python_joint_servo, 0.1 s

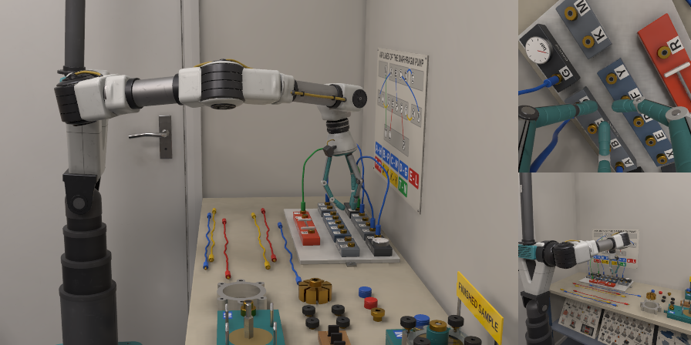R joints 104 29 -111 60 -79 73 93, 735 -168 105, 16 -1 -99, -44 90 -8, 22, tips 0 -17 199, 15 9 200, -16 9 199. Torso joints 310. Base. Camera 350 -1933 583, 8 97 -21, 100 -8 0
arm.servo_j([1.816, 0.499, -1.938, 1.042, -1.383, 1.268, 1.626])
arm.gripper.move(0.022)
arm.move_thumb(0.000, -0.017, 0.199)
arm.move_index(0.015, 0.009, 0.200)
arm.move_middle(-0.016, 0.009, 0.199)
torso.move(0.310)
base.move(0.000, 0.000, 0.000)

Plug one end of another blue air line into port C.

arm.servo_j([1.841, 0.588, -1.901, 1.176, -1.345, 1.278, 1.384])
arm.move_thumb(0.000, -0.017, 0.200)
arm.move_index(0.015, 0.008, 0.200)
arm.move_middle(-0.015, 0.009, 0.199)
torso.move(0.309)
